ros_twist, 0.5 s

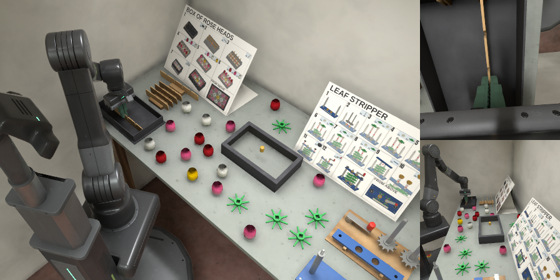R 436 105 38, 0 0 -100, -87 50 0, 2. Base. Camera -513 -497 1151, 62 16 -77, 25 -97 0

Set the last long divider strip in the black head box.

twist: {linear: {x: 0.001, y: -0.001, z: 0.004}, angular: {x: 0.00, y: 0.00, z: 0.00}}
gripper: {position: 0.016}
cmd_vel: {linear: {x: 0.000, y: 0.000}, angular: {z: 0.000}}
